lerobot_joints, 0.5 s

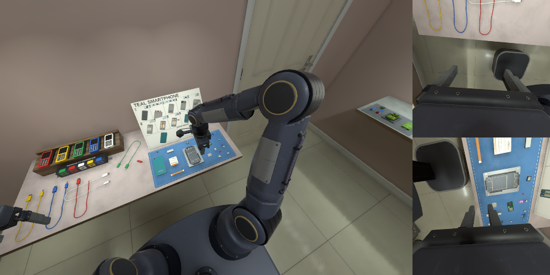R joints -14 24 -4 109 -23 54 -61, 417 -168 170, -1 0 -100, 100 -7 -1, 30. L joints 31 4 -5 101 -17 63 -30, 324 470 225, 0 0 -100, 0 -100 0, 110. Torso joints 528. Base. Head -24 50. Camera 43 -30 736, 59 -26 -76, -40 -92 0
{"right_j1.pos": -14.5, "right_j2.pos": 23.5, "right_j3.pos": -4.0, "right_j4.pos": 109.3, "right_j5.pos": -22.6, "right_j6.pos": 53.6, "right_j7.pos": -60.7, "right_grip.pos": 27, "left_j1.pos": 31.3, "left_j2.pos": 4.4, "left_j3.pos": -5.3, "left_j4.pos": 101.3, "left_j5.pos": -17.4, "left_j6.pos": 63.3, "left_j7.pos": -30.2, "left_grip.pos": 100, "t1.pos": 528.3, "forward.pos": 0.0, "left.pos": 0.0, "turn_left.pos": 0.0, "pan.pos": -23.8, "tilt.pos": 49.8}

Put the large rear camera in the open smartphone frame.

{"right_j1.pos": 7.7, "right_j2.pos": 32.7, "right_j3.pos": 0.8, "right_j4.pos": 100.1, "right_j5.pos": -28.2, "right_j6.pos": 48.0, "right_j7.pos": -111.7, "right_grip.pos": 13, "left_j1.pos": 31.3, "left_j2.pos": 4.3, "left_j3.pos": -5.3, "left_j4.pos": 101.3, "left_j5.pos": -17.5, "left_j6.pos": 63.3, "left_j7.pos": -30.1, "left_grip.pos": 100, "t1.pos": 528.3, "forward.pos": -0.1, "left.pos": 0.0, "turn_left.pos": 0.0, "pan.pos": -23.7, "tilt.pos": 49.8}
